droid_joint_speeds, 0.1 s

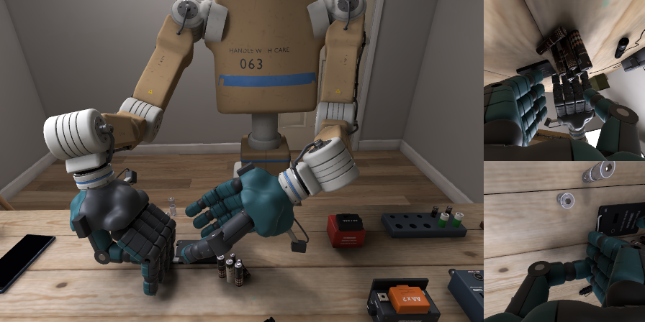R joints 43 24 71 -147 102 103, 656 -293 20, 15 17 -97, 7 98 18, 0, tips 0 30 144, 43 56 183, 14 56 183, -14 56 183, -43 56 183. L joints 47 -6 61 -125 78 3, 634 -156 76, 9 -86 -51, 95 -8 30, 79, tips 0 54 180, 43 -51 184, 14 -51 184, -14 -51 184, -43 -51 184. Torso joints 462. Camera 1053 -69 461, -88 -2 -48, -1 100 -3

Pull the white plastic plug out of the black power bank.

[0.00, -0.02, -0.05, -0.02, -0.04, -0.02, 0.96, 0.000, 0.000, 0.000, 0.000, -0.028, 0.000, 0.000, -0.028, 0.000, 0.000, -0.028, 0.000, 0.000, -0.028, 0.000, 0.00, 0.00, -0.01, 0.01, 0.00, 0.00, 0.47, 0.000, 0.000, 0.000, 0.000, 0.000, 0.000, 0.000, 0.000, 0.000, 0.000, 0.000, 0.000, 0.000, 0.000, 0.000, 0.000]
